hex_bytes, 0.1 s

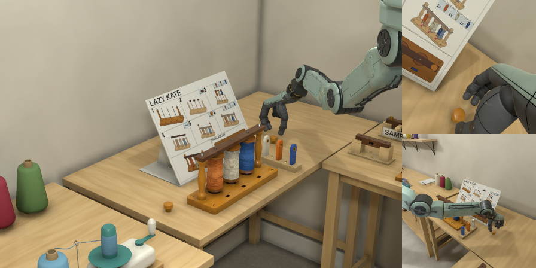R 279 954 2285, 0 100 0, -69 0 73, 44, tips 20 24 149, 31 88 150, 8 88 150, -14 48 79. Base. Camera 1013, 0 39 92, 100 -1 0

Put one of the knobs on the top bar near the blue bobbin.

8017FE85D8008008009D6800800800800800800800800800800800800800800800
